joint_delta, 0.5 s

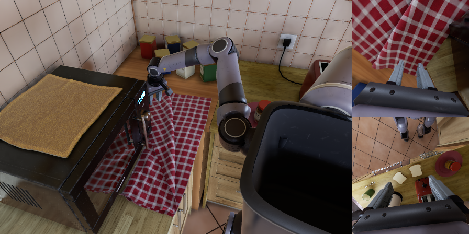R joints 154 20 -121 83 -32 98 -130, 374 -124 401, 0 0 -100, 0 100 0, 94. L joints 114 21 110 87 -107 -55 -43, 301 682 86, 10 19 -98, -86 51 1, 36. Torso joints 421. Camera -461 181 844, 64 33 -69, 44 -90 -2

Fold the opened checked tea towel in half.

L433688548236513525450500
